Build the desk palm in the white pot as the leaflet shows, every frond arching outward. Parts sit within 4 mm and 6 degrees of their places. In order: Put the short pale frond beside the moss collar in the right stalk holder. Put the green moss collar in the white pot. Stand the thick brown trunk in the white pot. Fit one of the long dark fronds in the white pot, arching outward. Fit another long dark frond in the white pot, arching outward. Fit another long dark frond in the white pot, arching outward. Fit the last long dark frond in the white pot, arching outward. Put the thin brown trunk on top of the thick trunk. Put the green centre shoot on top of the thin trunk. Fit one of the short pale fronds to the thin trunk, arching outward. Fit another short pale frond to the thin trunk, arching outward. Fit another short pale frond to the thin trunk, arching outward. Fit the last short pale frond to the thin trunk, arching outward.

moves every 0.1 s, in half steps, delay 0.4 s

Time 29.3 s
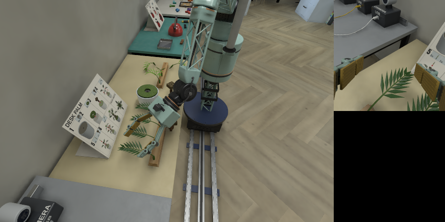C547 R464669356433557452443501582119e544518449

R584504585506538495500
R584512585506540495500
R584516585506540495500
R579524584506536495500
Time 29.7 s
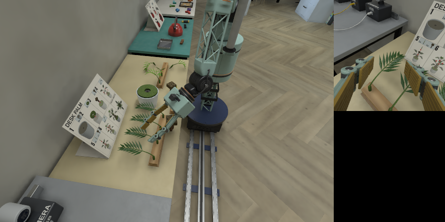C547 R481666371429559460452502588079e556509449

R576532579506532495500
R566536571507524498500
R556538561506516499500
R545538550504510498500
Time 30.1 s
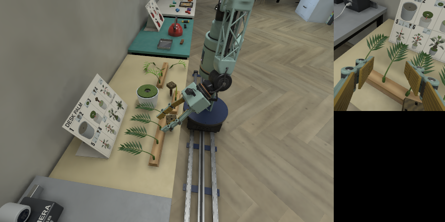C547 R498668388425562478474503597079e571505447

R535536542
R527532534
R520528523
R511516511
